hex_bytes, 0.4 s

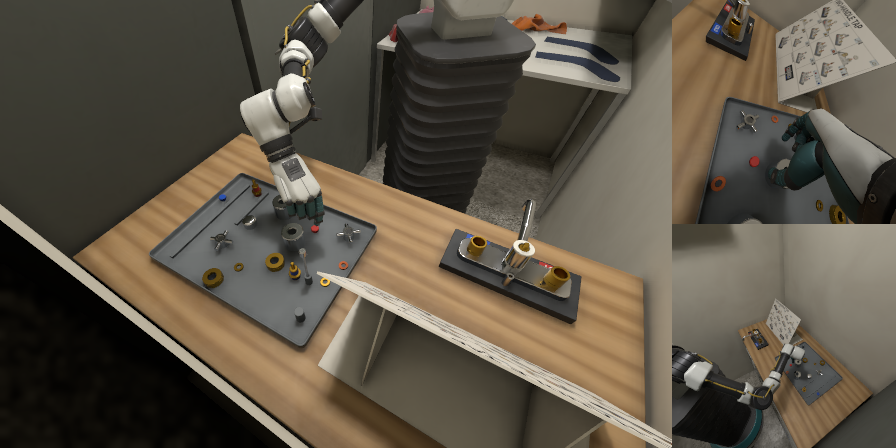R -80 498 457, 0 100 0, 56 0 -83, 31, tips 15 14 125, 15 77 125, 6 44 75, -10 40 66, -21 39 59. Base. Camera 589, -3 76 65, 100 4 0

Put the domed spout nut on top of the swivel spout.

4CF46B8A17F3814A38B177FF8128018017F47FD800800800800800800800800800800800800
